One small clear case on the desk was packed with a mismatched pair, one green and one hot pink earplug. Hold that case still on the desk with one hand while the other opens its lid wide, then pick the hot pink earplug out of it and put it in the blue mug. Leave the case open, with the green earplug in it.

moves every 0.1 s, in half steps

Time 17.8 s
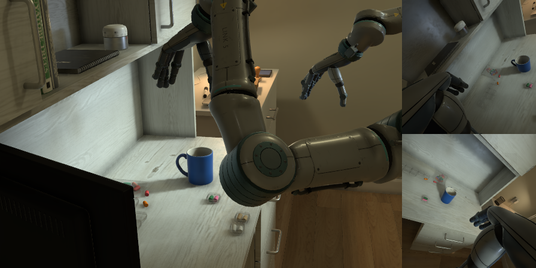C520 R579591563499600500421500562093t515490622i521603619m504605623r487605619l472601598e685528542 L492560487501600500579499439093t515510622i521397619m504395623r487394619l472398598e517573410

hold
Rt507504501i500503499m500501500
Rt534523501i501509496m500510498r500504498
Rt556553489i503523487m500522492r498514493l497504497
Rt553579469i505530479m500532485r497523486l494509493
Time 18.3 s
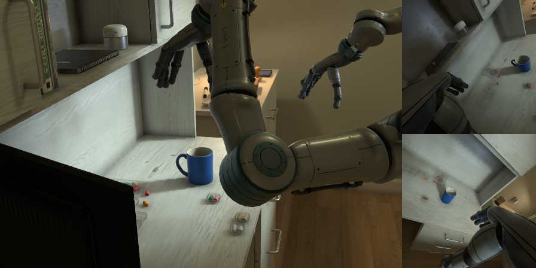C520 R579591563499600500421500562089t547509623i522613615m504614621r487610617l471602598e685528542 L492560487501600500579499439093t515510622i521397619m504395623r487394619l472398598e517573410

Rt518588454i504527478m501530481r496529478l491515487
Rt487569459m501520485r497521483l491515485
Rt481537477i501503497m500510491l495506493
Rt488512493m500505496r499505494l498502498
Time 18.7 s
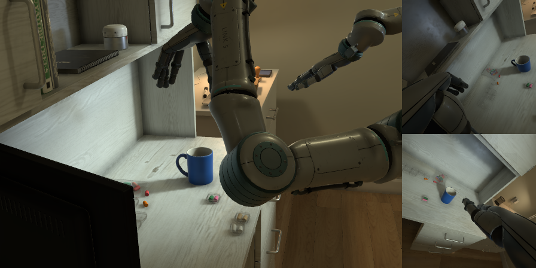C520 R579591563499600500421500562028t564599576i526639594m505645602r483638597l461618584e684528542 L492560487501600500579499439093t515510622i521397619m504395623r487394619l472398598e517573410

Rt496496507i502492508m500479515r500495505l500498502
Rt491489514i502485513m500425520r502451523l502479515
Rt482483517i503480515m501392488r506404506l511439515
Rt475482512i501482512m501407458r508400474l517419491
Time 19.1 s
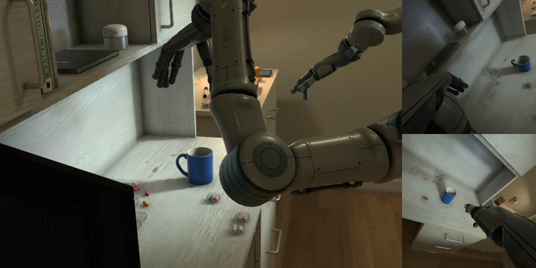C520 R579591563499600500421500562000t552591589i529624608m504578623r487594619l465596600e685528542 L492560487501600500579499439093t515510622i521397619m504395623r487394619l472398598e517573410

Rt482488506i501488507m501452458r504432455l516432469
Rt490496500i500492504m500487478r500474464l512467468
Rt497497501m500497491r502494486
Rt499498502m500498493r501498494l502499495 Lt500499500i500501500m500501500r500501500l500501500
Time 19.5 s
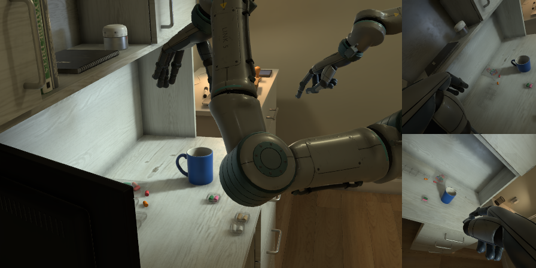C520 R579591563499600500421500562000t534580594i529611615m505530580r491527574l480529571e685528542 L492560487501600500579499439093t515510622i521397619m504395623r487394619l472398598e517573410

R491508497500498500500l501499497 L502512510500506500500t500488500i500511503m500512500r500512500l500508504
R481520493500494500500t500498500r500499497l502500497 L505530524500514500500
R469534489500490500500r500500497l502500497 L506550542500522500500t500489500m500512500r500511500
R459546485500486500500l502500497 L508568558500530500500t500488500i500508502m500511500r500510500l500505502
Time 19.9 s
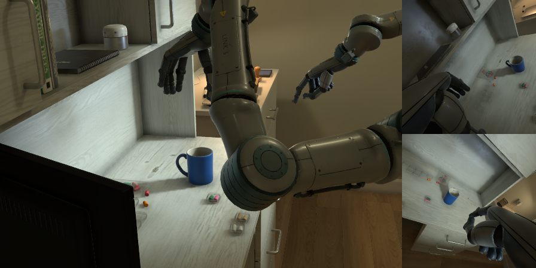C520 R575596561500600500419500558000t533578595i529610615m505529574r492526571l481529568e681529544 L493566492500600499573499431076t515499622i521407622m504407623r487406620l472406602e518574410

R452552484500484500500r500500498 L511576566503534500500t500489500i500511501m500511500r500511500l500506502
R450552483500484500500l501500498 L511578566503536500500t500497500i500508501m500500499r500508500l501508503
R450552483500484500500l501500498 L511580566503536500500t501489499i500511500m500501499r500505500l501507503
R452550481500484503500 L511578566503536500500t500501500i500502500m500503500l500502501
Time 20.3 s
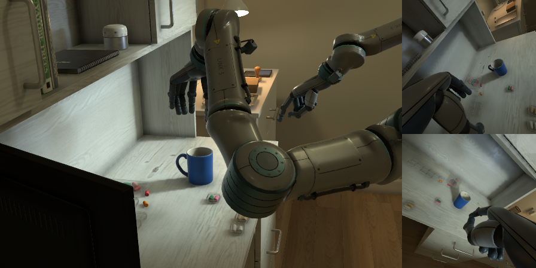C520 R564607557501600500412501548000t533578594i529610615m505529574r492526569l481528565e669533547 L496583506500600500552500415060t515490622i521417623m504412622r488416620l472414605e518576410

R452552481500484503500 L513578568503536500500t500501500l500503501
R452552484500484500500 L513580568501536501500t499501500
R452552484500484500500 L511580566503536500500t500493499i500504500
R452552481501484501500 L511578566503536500500t501481497i499510499m500504499
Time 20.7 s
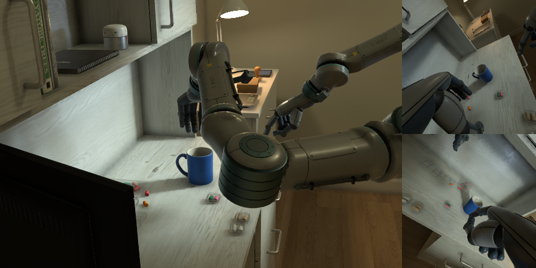C520 R553618553501600500407501537000t533578594i529610615m505529574r492526569l481528565e658540550 L498600521500600500527500404053t515487622i521419623m504418623r488417620l473416606e516574414

R454554484501484501500 L513578568503536500500t500496500i500501500m500502500
R456556488499486501500 L513578568503536500500t500505501i500496500m500499500
R457558490499490501500 L513580568503536500500
R460560492501492501500 L511580566503534500500m500498500
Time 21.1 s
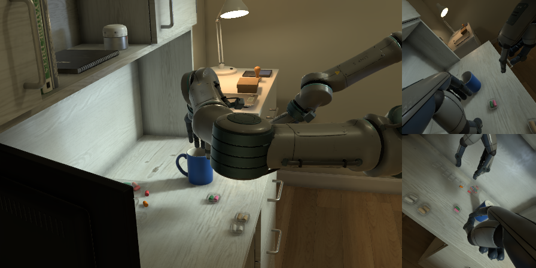C520 R543631550500600499404501527000t533578594i529610615m505529574r492526569l481528565e647550550 L501617535501600501500501400050t515485622i521419623m504418623r488417620l473417606e513568426

R463562495501494501500 L513582562503532500500
R469564498 L511586555503530500500
R472562501 L508584541503522500500
R476554502 L503578523503512500500e497528538
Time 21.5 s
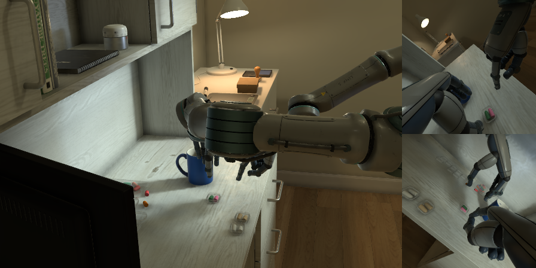C520 R536645550500600500403500524000t533578594i529610615m505529574r492526569l481528565e638560549 L503635547501600502478502402053t515487622i521418623m504418623r488417620l473417606e511568441

R483542500 L502564510
R489528500 L501544501
R493516502 L501524499501500501500
L501510499
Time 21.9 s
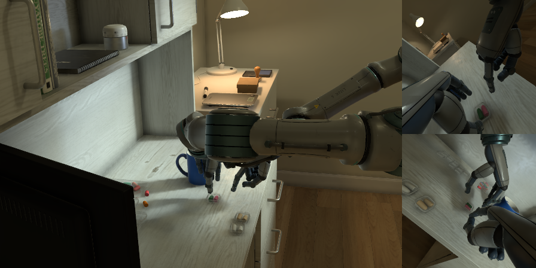C520 R533652550500600500403500524000t533578594i529610615m505529574r492526569l481528565e634565548 L503646548501600503476503403053t515487622i521418623m504418623r488417620l473417606e511572444

L500502500
R500500500
hold
L501502501
L503506503500502500500
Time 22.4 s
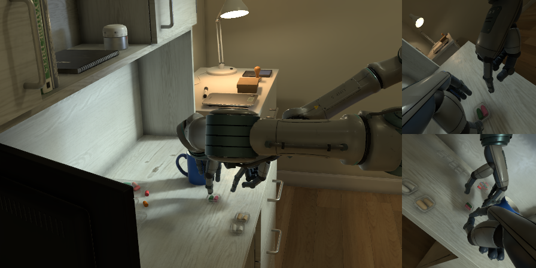C520 R533652550500600500403500524000t533578594i529610615m505529574r492526569l481528565e634565548 L503647548500600503476503403053t515487622i521418623m504418623r488417620l473417606e511572444

L503510503
L501512501
L500512500
L500512500
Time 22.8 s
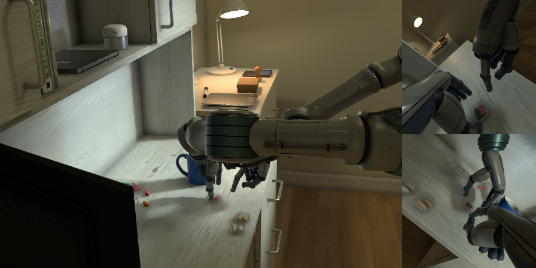C520 R533652550500600500403500524000t533578594i529610615m505529574r492526569l481528565e634565548 L503649548501600503475503403053t515487622i521418623m504418623r488417620l473417606e511573445

L500510500
L500510500
L500512500
L500512500
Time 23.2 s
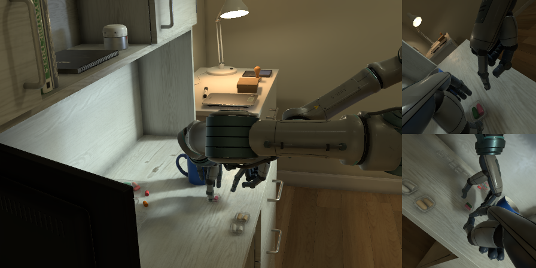C520 R533652550500600500403500524000t533578594i529610615m505529574r492526569l481528565e634565548 L503652548500600503475503403053t515487622i521418623m504418623r488417620l473417606e511573446

L500512500
L500512500
L500512500
L500510500
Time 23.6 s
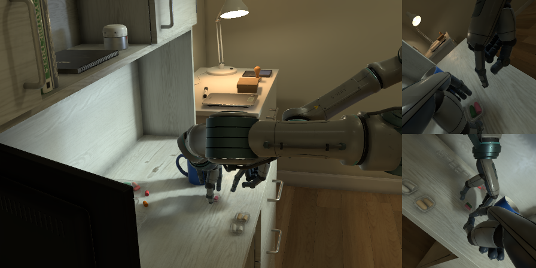C520 R533652550500600500403500524000t533578594i529610615m505529574r492526569l481528565e634565548 L503654548500600503475503403053t515487622i521418623m504418623r488417620l473417606e511574447

L500510500
L500512500
L500512500
L500510500
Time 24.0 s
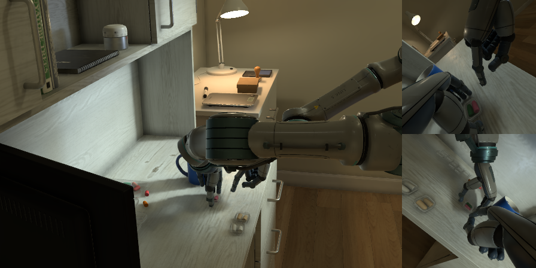C520 R533652550500600500403500524000t533578594i529610615m505529574r492526569l481528565e634565548 L503656548500600503475503403054t515487622i521418623m504418623r488417620l473417606e511575447

L500500500
hold
hold
hold
hold
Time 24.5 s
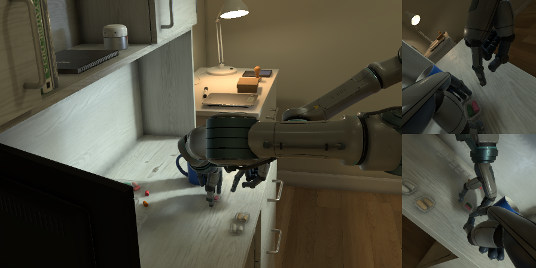C520 R533652550500600500403500524000t533578594i529610615m505529574r492526569l481528565e634565548 L503656548500600503475503403053t515487622i521418623m504418623r488417620l473417606e511575447

hold
R497502500 Lt500495500i500503500m500503500r500503500l500503501
R492502500 Lt500486500i500511500m500512500r500512500l500511502
R487504499 Lt500487500i500511500l500512502
R486504497 Lt500492500i500512500m500512500r500512499l500511501
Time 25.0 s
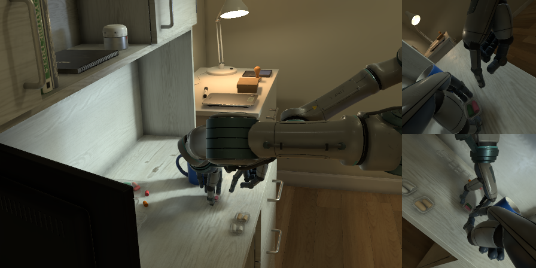C520 R531652550500600500403500524000t533578594i529610615m505529574r492526569l481528565e633566547 L503656548500600503475503403035t515477622i521427623m504427623r488426620l472425608e511575447

R486506497 Lm500505500l500504500
R486506500 Lt500504499i500503500m500500499r500505500l500504500
R487508499 Lt501492496i500506498m500501499
R490510499500502500500 Lt502480492i499511497m500504498
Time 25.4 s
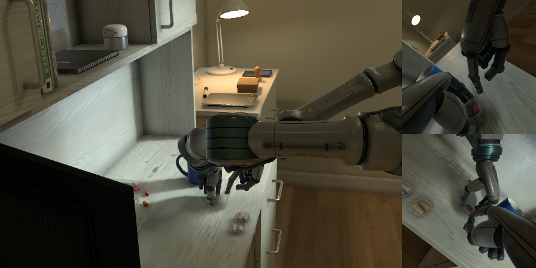C520 R529654549500600500403500524000t533578594i529610615m505529574r492526569l481528565e631569546 L503656548500600503475503403033t515478622i521431623m504430622r488433620l473431608e511575447

R494512500 Lt502477492i499512497m500506498
R496512501 Lt502477493i499516497m500510498r500503500l500503500
R500508500 Lt502479494i500518497m500511498r500504500l500504500
R500504500 Lt502479493i500519496r500505500l500505500
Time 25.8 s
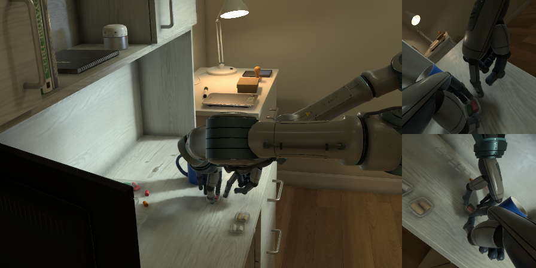C520 R528656549500600500403500525000t533578594i529610615m505529574r492526569l481528565e630570545 L503656548500600503475503403029t516475621i521431623m504431623r488436620l473434608e511575447

L499500499t502478492
Lt502479493i499516496
Lt502480494i499515497m501508497
Lt502481494i499514497
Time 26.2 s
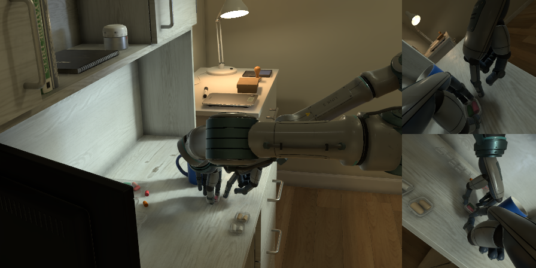C520 R528656549500600500403500525000t533578594i529610615m505529574r492526569l481528565e630571545 L503656548500600503475503403029t515477621i521432623m504432623r488439620l473438608e511575447

Li500513497r500495500l501494500
Lm500507498r501495500l500490500
Lr501491502l500490500
Lr501489502l501490499
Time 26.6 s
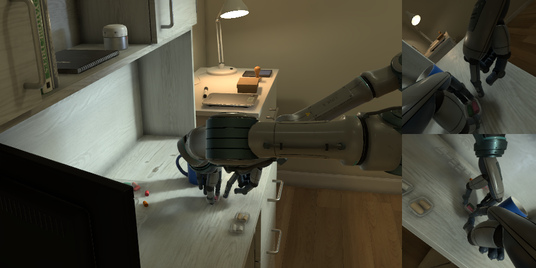C520 R528656549500600500403500525000t533578594i529610615m505529574r492526569l481528565e630570545 L503656548500600503475503403029t516477621i521432623m504432623r488434620l473429608e511575447

Lr500490501l502492499
Lt501481494r500492500l502493499
Lr500493500l500493499
Lr500492500l499493499
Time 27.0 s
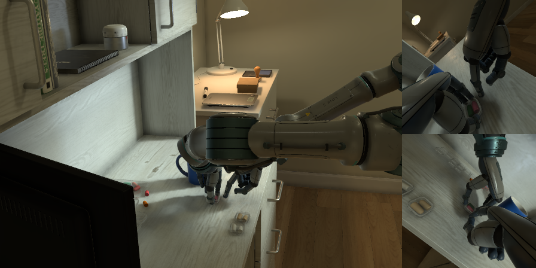C520 R528656549500600500403500525000t533578594i529610615m505529574r492526569l481528565e630570545 L503656548500600503475503403029t516477621i521432623m504432623r489423621l475420607e511575447

hold
hold
R500502500
R500506500
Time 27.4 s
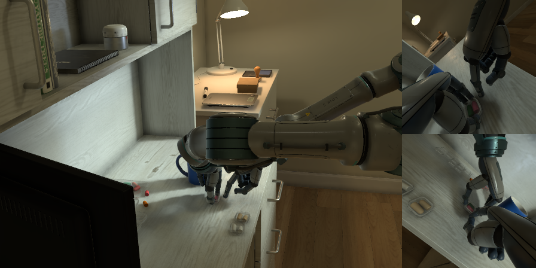C520 R528656549500600500403500525000t533578594i529610615m505529574r492526569l481528565e630571545 L503656548500600503475503403029t516477621i521432623m504432623r488417621l474415605e511575447

R500508500
R500508500
R500508500
R500508500
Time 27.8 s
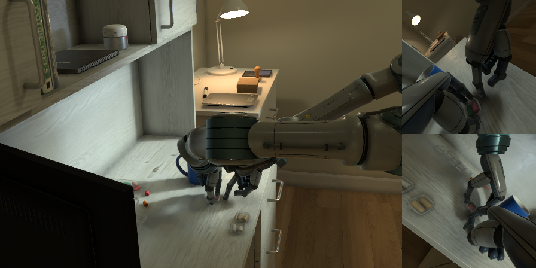C520 R528658549500600500403500525000t533578594i529610615m505529574r492526569l481528565e629572545 L503656548500600503475503403029t516477621i521432623m504432623r488417621l474415605e511575447

R500508500
R500500500
hold
R500500500i499499501
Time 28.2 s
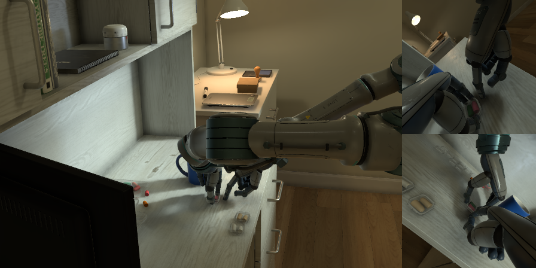C520 R528658549500600500403500525000t533578594i529611615m505529574r492526569l481528565e629572545 L503656548500600503475503403029t515477621i521432623m504432623r488417621l474415605e511575447

hold
hold
hold
Ri499500500
